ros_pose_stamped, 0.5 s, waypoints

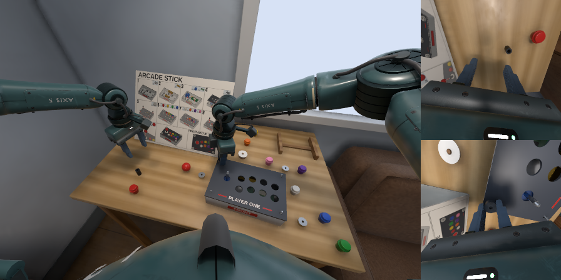R 477 -29 70, 0 0 -100, -98 -20 0, 22. L 498 281 91, 0 0 -100, -87 50 0, 54. Base. Camera 111 2 513, 72 2 -69, 3 -100 0
right_pose: {position: {x: 0.4770, y: -0.0291, z: 0.0699}, orientation: {x: -0.773, y: 0.634, z: 0.003, w: 0.000}}
right_gripper: {position: 0.0225}
left_pose: {position: {x: 0.4982, y: 0.2807, z: 0.0913}, orientation: {x: 0.501, y: -0.866, z: 0.001, w: 0.003}}
left_gripper: {position: 0.0543}
base: {forward: 0.0000, left: 0.0000, turn_left: 0.000}

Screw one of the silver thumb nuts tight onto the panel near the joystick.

right_pose: {position: {x: 0.4778, y: -0.0304, z: 0.0699}, orientation: {x: -0.966, y: 0.260, z: -0.001, w: 0.000}}
right_gripper: {position: 0.0345}
left_pose: {position: {x: 0.4983, y: 0.2806, z: 0.0913}, orientation: {x: 0.501, y: -0.866, z: 0.001, w: 0.003}}
base: {forward: -0.0001, left: 0.0001, turn_left: 0.000}
